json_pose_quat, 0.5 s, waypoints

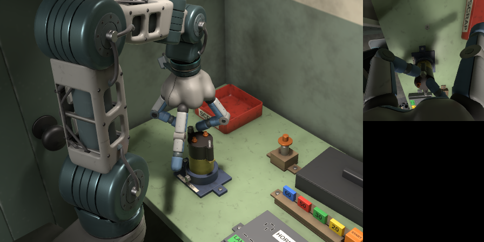R 480 161 106, 0 0 -100, 63 -78 0, 22, tips 0 -21 127, 124 0 138, 0 20 127, -124 0 138. Camera -18 -542 767, 45 67 -59, 80 -60 -7
{"arm": {"position": [0.480, 0.161, 0.106], "rotation": [0.001, 0.943, 0.334, 0.000], "gripper": 0.022, "thumb": [0.000, -0.021, 0.127], "index": [0.124, 0.000, 0.138], "middle": [0.000, 0.020, 0.127], "ring": [-0.124, 0.000, 0.138]}}

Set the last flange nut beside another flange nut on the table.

{"arm": {"position": [0.481, 0.161, 0.106], "rotation": [0.002, 0.983, -0.183, 0.001], "thumb": [0.000, -0.020, 0.127], "middle": [0.000, 0.021, 0.127]}}
